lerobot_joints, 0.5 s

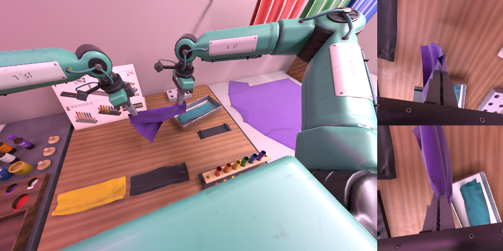R joints 114 41 -109 108 -68 73 -30, 548 -141 1058, -1 18 -98, 100 3 -1, 2. L joints 110 30 -103 105 -72 73 -17, 546 54 1060, 1 -18 -98, 100 3 0, 2. Torso joints 631. Base. Camera 128 -27 1417, 60 -22 -77, -35 -94 0
{"right_j1.pos": 113.6, "right_j2.pos": 40.7, "right_j3.pos": -108.9, "right_j4.pos": 107.7, "right_j5.pos": -68.5, "right_j6.pos": 73.0, "right_j7.pos": -29.9, "right_grip.pos": 2, "left_j1.pos": 109.9, "left_j2.pos": 30.2, "left_j3.pos": -103.3, "left_j4.pos": 105.0, "left_j5.pos": -71.6, "left_j6.pos": 72.9, "left_j7.pos": -17.0, "left_grip.pos": 2, "t1.pos": 631.2, "forward.pos": 0.0, "left.pos": 0.0, "turn_left.pos": 0.0}

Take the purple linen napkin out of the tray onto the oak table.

{"right_j1.pos": 114.1, "right_j2.pos": 34.7, "right_j3.pos": -107.7, "right_j4.pos": 111.8, "right_j5.pos": -69.1, "right_j6.pos": 69.9, "right_j7.pos": -16.7, "right_grip.pos": 4, "left_j1.pos": 111.3, "left_j2.pos": 39.2, "left_j3.pos": -104.5, "left_j4.pos": 111.9, "left_j5.pos": -71.9, "left_j6.pos": 73.9, "left_j7.pos": -22.6, "left_grip.pos": 4, "t1.pos": 631.3, "forward.pos": 0.0, "left.pos": 0.0, "turn_left.pos": 0.0}
